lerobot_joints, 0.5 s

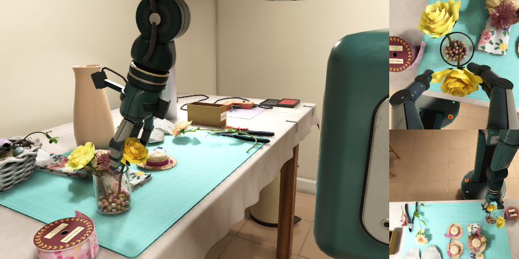R joints -4 32 46 129 133 18 -85, 501 -93 865, 36 6 -93, 25 -97 4, 51, tips 0 -36 122, 10 25 122, -10 34 123. Torso joints 742. Camera 138 290 1055, 49 -82 -28, -86 -51 -3
{"j1.pos": -4.2, "j2.pos": 32.4, "j3.pos": 45.9, "j4.pos": 128.8, "j5.pos": 132.7, "j6.pos": 17.7, "j7.pos": -85.0, "grip.pos": 48, "thumb_x.pos": 0.0, "thumb_y.pos": -36.3, "thumb_z.pos": 122.3, "index_x.pos": 9.7, "index_y.pos": 24.6, "index_z.pos": 122.4, "middle_x.pos": -9.7, "middle_y.pos": 33.7, "middle_z.pos": 123.3, "t1.pos": 741.8}

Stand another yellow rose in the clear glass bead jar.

{"j1.pos": -4.2, "j2.pos": 32.4, "j3.pos": 45.9, "j4.pos": 128.8, "j5.pos": 132.7, "j6.pos": 17.7, "j7.pos": -85.0, "grip.pos": 87, "thumb_x.pos": 0.0, "thumb_y.pos": -54.3, "thumb_z.pos": 122.4, "index_x.pos": 9.7, "index_y.pos": 52.2, "index_z.pos": 123.2, "middle_x.pos": -9.7, "middle_y.pos": 52.8, "middle_z.pos": 123.4, "t1.pos": 741.8}
